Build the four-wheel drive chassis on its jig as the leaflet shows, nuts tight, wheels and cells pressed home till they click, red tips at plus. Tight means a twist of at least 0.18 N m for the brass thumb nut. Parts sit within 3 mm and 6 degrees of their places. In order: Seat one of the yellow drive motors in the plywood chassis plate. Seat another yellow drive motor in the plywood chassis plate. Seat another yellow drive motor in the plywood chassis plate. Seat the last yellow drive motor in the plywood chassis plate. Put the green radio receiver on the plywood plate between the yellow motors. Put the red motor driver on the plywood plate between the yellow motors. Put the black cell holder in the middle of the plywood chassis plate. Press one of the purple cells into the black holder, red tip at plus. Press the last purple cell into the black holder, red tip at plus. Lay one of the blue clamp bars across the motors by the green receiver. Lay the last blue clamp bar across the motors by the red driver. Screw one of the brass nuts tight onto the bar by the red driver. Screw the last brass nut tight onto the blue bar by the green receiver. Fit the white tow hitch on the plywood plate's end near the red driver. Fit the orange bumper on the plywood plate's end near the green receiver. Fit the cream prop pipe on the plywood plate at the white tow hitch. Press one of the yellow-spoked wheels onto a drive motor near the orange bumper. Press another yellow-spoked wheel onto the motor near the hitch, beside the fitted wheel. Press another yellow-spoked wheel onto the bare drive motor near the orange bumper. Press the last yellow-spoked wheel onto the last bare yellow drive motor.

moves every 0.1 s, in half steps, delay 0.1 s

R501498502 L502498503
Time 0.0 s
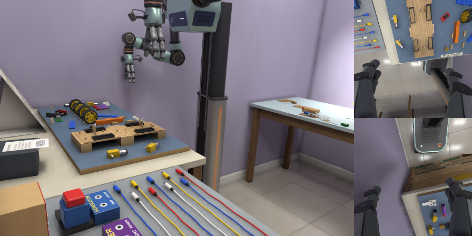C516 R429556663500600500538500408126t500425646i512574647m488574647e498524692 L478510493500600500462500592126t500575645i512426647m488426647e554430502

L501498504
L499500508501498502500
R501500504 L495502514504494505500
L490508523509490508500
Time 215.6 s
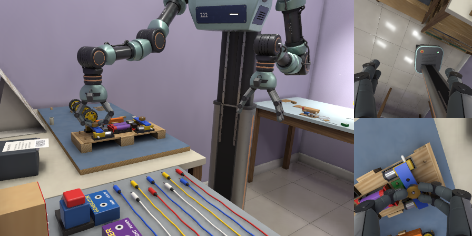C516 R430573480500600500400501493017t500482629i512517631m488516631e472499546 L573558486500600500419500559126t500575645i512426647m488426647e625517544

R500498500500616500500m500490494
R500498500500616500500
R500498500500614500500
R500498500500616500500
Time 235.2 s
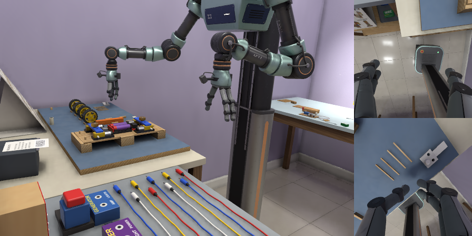C516 R414575617500600500510500599013t500485645i512515647m488515647e491511637 L537558486500600500460500592126t500575645i512426647m488426647e611517510

Ri500495500m500494500
R503498500500500500500t500504500i500495500m500494500
Rt500497500i500502500m500503500
R503498500t500488500i500512500m500513500
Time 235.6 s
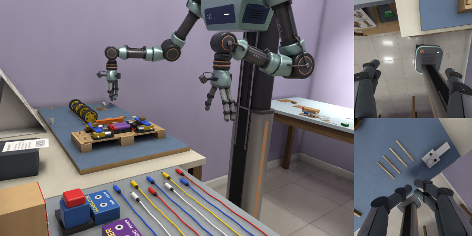C516 R414575617500600500508500600002t500490645i512509647m488508647e491511637 L537558486500600500460500592126t500575645i512426647m488426647e611517510

Rt500482500i500518500m500519500
Ri500515500
Rt500492500
hold
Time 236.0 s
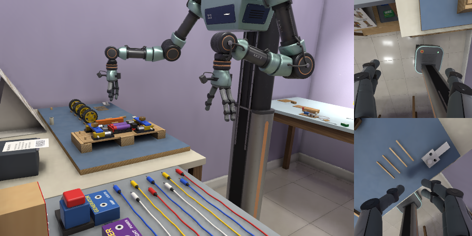C516 R414575617500600500509500600035t500473645i512526647m488525647e491511637 L537558486500600500460500592126t500575645i512426647m488426647e611517510

hold
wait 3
R493498510500520500500
R483500520500540500500
R471502532501560502500
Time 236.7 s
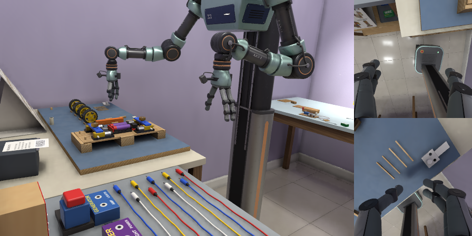C516 R414575618501600500514500599039t500471645i512528647m488527647e490510637 L537558486500600500460500592126t500575645i512426647m488426647e611517510

R464502539501574502500
R462502543500580500500
R463502540498578501500
R471504532501566502500
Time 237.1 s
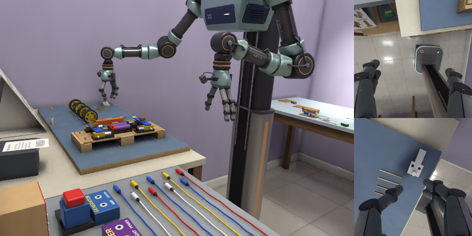C516 R406576625501600500559499581039t500471645i512528647m488527647e484506637 L537558486500600500460500592126t500575645i512426647m488426647e611517510

R482504523501546502500
R493502510501522502500
hold
hold
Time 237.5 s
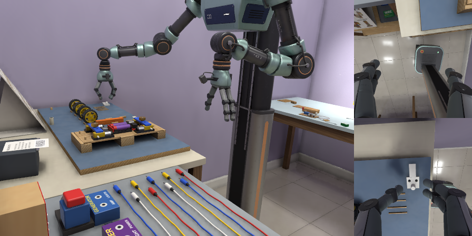C516 R402578631500600500584500555039t500471645i512528647m488527647e479503636 L537558486500600500460500592126t500575645i512426647m488426647e611517510

R504496499500500500500
hold
R503502500
R502520499
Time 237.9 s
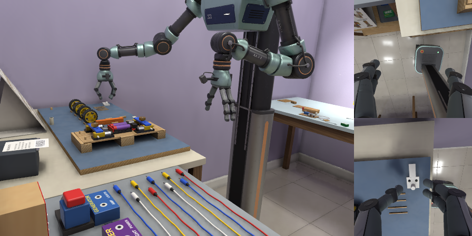C516 R402578631500600500584500555039t500471645i512528647m488527647e479503636 L537558486500600500460500592126t500575645i512426647m488426647e611517510

R503536498
R504538499
R503530500
R502516499
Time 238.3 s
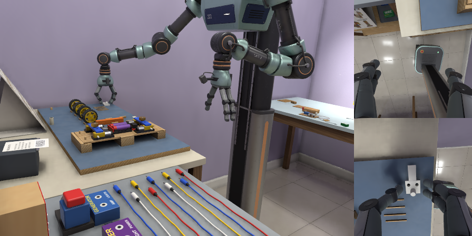C516 R402585631500600500584500555039t500471645i512528647m488527647e478502634 L537558486500600500460500592126t500575645i512426647m488426647e611517510

R502504499
Rm500501500
hold
Rt500504500i500495500m500496500
Rt500505500m500495500
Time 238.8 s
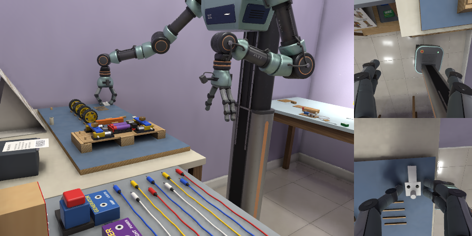C516 R402586630500600500584499555039t500472645i512528647m488528647e477501632 L537558486500600500460500592126t500575645i512426647m488426647e611517510

hold
R502502499498500501500t500505500i500494500m500494500
Rt500505500i500494500
Rt500505500i500494500m500494500
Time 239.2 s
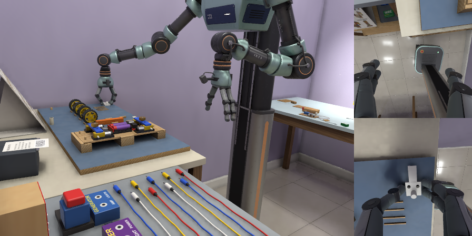C516 R402586631500600500584499555031t500477646i512525647m488526647e477501633 L537558486500600500460500592126t500575645i512426647m488426647e611517510

Rt500500499i500498499m500493499
Rt500499500
Rm500493499
hold
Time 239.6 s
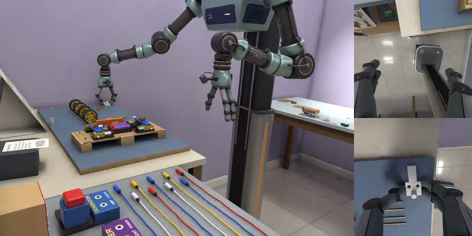C516 R402586631501600500584499555030t500477646i512524647m488525647e477501633 L537558486500600500460500592126t500575645i512426647m488426647e611517510

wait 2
Rt500502499m500497499
Rt500505498i500496499m500494498
hold
R500500497t500504499m500494499
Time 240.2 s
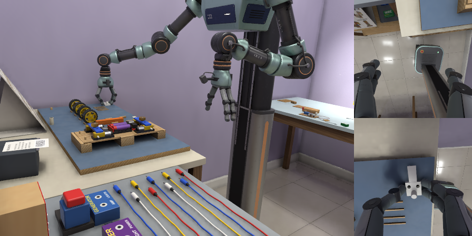C516 R402586631501600500584499555029t500478645i512524647m488526647e477501633 L537558486500600500460500592126t500575645i512426647m488426647e611517510

R500494497
R502482499
R506468498500492500500
R520466483500464500500
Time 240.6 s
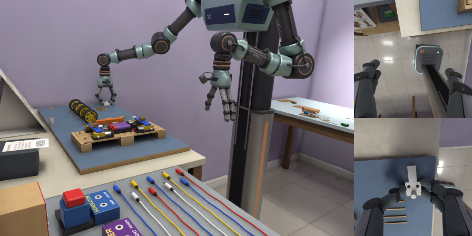C516 R402585630500600500584500555028t500478645i512523646m488523647e478502633 L537558486500600500460500592126t500575645i512426647m488426647e611517510

R535472466500436500500t500504499
R544474455500416500500t500503500i500498500m500498500
R545476454500408500500t500501501i500499501m500498501
R546476451500406500500t500502501i500497501m500496501
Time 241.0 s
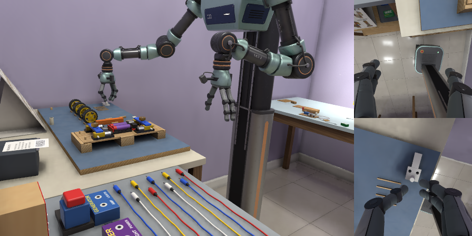C516 R407579625500600500556500583020t500482644i512520646m488520646e485507637 L537557486500600500460500592126t500575645i512426647m488426647e611517510

R545478454499408498500t500503501i500496501m500496500
R535482464499428498500t500504500i500495500m500494500
R518490481499464498500t500505500i500495500m500494500
Rt500505500i500494500m500495500
